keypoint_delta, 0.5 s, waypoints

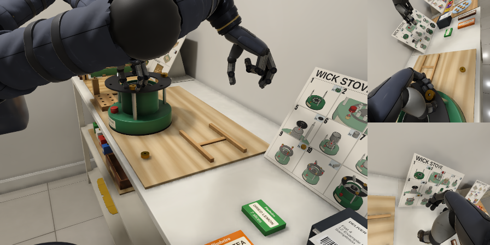R 162 218 695, 0 100 1, 99 0 -13, 56, tips 15 11 124, 24 82 125, 6 82 126, -10 40 66, -21 39 60. L -158 298 880, 0 100 -1, -95 1 33, 29, tips 15 -25 124, 24 -69 125, 6 -69 125, -10 -40 65, -21 -38 58. Base. Camera 479, 1 43 90, 100 -2 0

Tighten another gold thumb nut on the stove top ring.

R500500499t500500500i500500500m500500500l500500500 L501499499502500457500500546t500499500i500500500m500500500r500500501l500499502 B501500500
